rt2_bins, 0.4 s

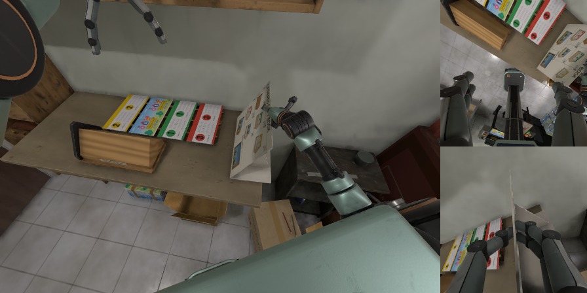R 621 -401 260, 85 -14 -50, -41 -76 -50, 0, tips 0 -5 144, 12 8 146, -12 9 146. L 622 39 589, 0 0 -100, 0 -100 0, 126, tips 0 75 145, 12 -74 147, -12 -74 147. Base. Camera 126 -25 771, 58 -19 -79, -31 -95 0

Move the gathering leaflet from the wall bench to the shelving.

0 126 125 126 128 128 128 254 128 112 140 128 142 136 128 143 137 128 128 128 128 128 128 0 128 128 128 128 128 128 128 128 128 128 128 128
